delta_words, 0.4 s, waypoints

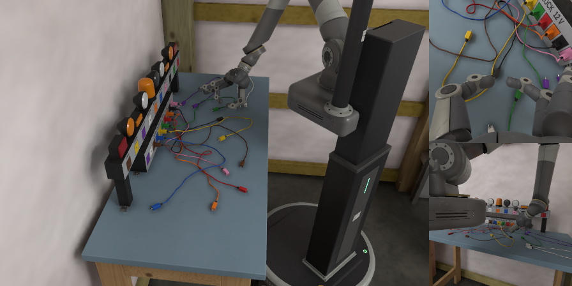R 39 859 1436, -49 75 -45, -78 -15 60, 21, tips 0 -23 158, 30 125 157, 0 21 160, -30 125 157. Base. Camera 1778, 0 60 80, 100 0 0

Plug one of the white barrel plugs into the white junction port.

R right 101 down 24 away 122 tipnear 8 ccw 27 tipleft 4 open 1t500500500i500500500m500500500r500500500 B500500500
